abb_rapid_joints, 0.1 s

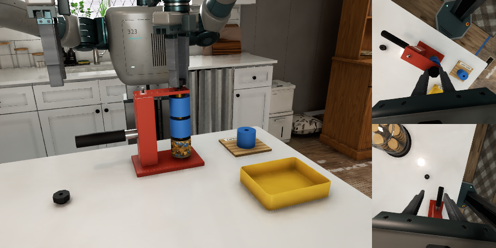R joints 109 38 -89 89 105 -103 -42, 632 -240 271, 0 0 -100, -100 -9 0, 64. L joints 134 13 -126 99 -48 66 108, 560 34 229, 0 0 -100, -70 71 0, 32. Torso joints 727. Base. Camera 1287 -101 388, -92 19 -35, 21 98 -2
T_ROB_R: MoveAbsJ [109.5,38.4,-88.9,89.4,105.3,-103.2,-42.4], vmax, fine, tool0;
T_ROB_R: g_MoveTo 63.6;
T_ROB_L: MoveAbsJ [133.7,12.5,-125.8,99.3,-47.9,65.9,108.1], vmax, fine, tool0;
T_ROB_L: g_MoveTo 32.5;
Set_torso [726.5];
Set_base [0.0,0.0,0.0];

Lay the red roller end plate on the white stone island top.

T_ROB_L: MoveAbsJ [135.0,11.5,-127.6,99.0,-45.8,65.0,115.8], vmax, fine, tool0;
T_ROB_L: g_MoveTo 0.0;
Set_base [0.0,-0.1,0.0];
